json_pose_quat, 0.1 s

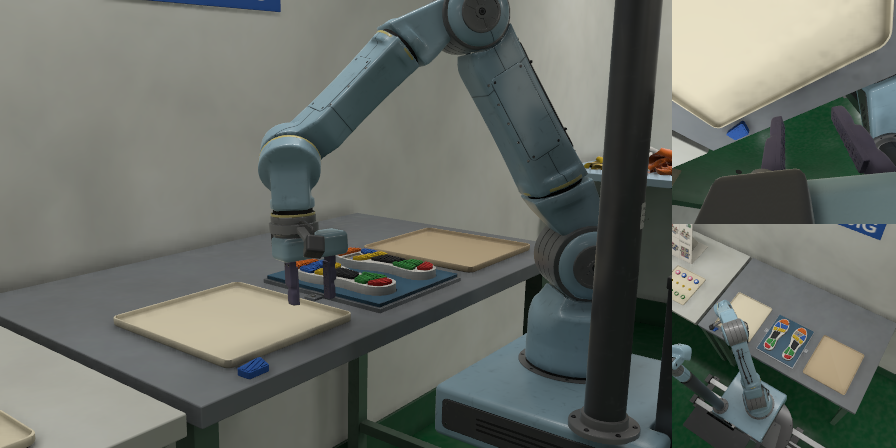R 322 362 71, -7 1 -100, -30 -95 1, 48. Base. Camera -365 1087 382, 63 -75 -20, -76 -65 0
{"arm": {"position": [0.322, 0.362, 0.071], "rotation": [0.001, -0.988, 0.152, 0.037], "gripper": 0.048}, "base": [0.000, 0.000, 0.000]}

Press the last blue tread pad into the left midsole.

{"arm": {"position": [0.313, 0.422, 0.067], "rotation": [0.003, -0.986, 0.167, 0.018]}}
